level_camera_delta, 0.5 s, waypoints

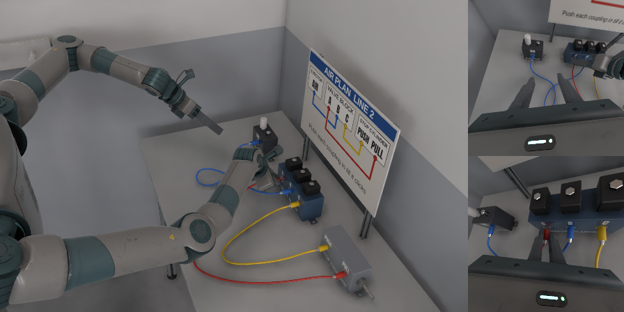R 149 1059 1158, 39 76 51, 31 41 -85, 14. L -58 915 1261, 64 75 16, 46 -21 -86, 60. Base. Camera 1118, 1 64 77, 100 -1 0

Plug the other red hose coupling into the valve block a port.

R516500506500500499486 L500501501 B500500500
